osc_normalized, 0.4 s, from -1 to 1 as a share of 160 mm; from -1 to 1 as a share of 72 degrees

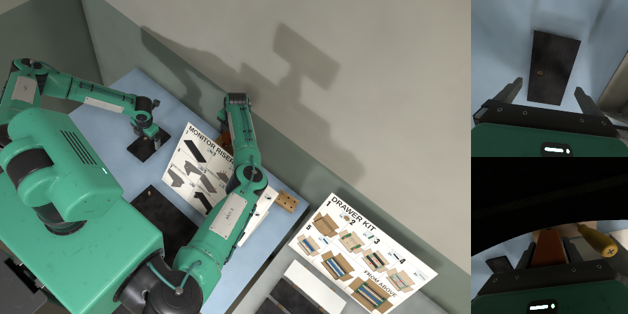R 715 64 159, 0 0 -100, -4 -100 0, 55. L 516 331 56, 0 -1 -100, 5 -100 1, 110. Base. Camera 14 -324 1378, 45 22 -86, 63 -77 14

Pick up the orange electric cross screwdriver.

[-0.001, 0.000, -0.003, 0.002, -0.003, 0.000, 0.42, 0.000, 0.000, 0.000, 0.000, 0.000, 0.000, -0.99, 0.000, 0.000, 0.000]
